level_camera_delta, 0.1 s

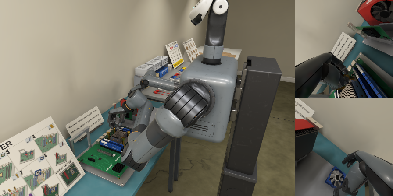R -83 648 1332, 0 100 -1, -89 0 45, 76, tips 17 0 123, 28 93 125, 6 93 124, -13 41 67. L -177 622 948, -23 94 -25, 86 7 -51, 5, tips 17 -35 124, 24 -57 124, 6 -56 124, -13 -41 64. Base. Camera 702, 0 43 90, 100 0 0

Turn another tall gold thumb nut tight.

R500500500500500500501t500500501i500500500m500500500 L500501499500535500495t504473487i499515494m500512494r500500497 B500500500
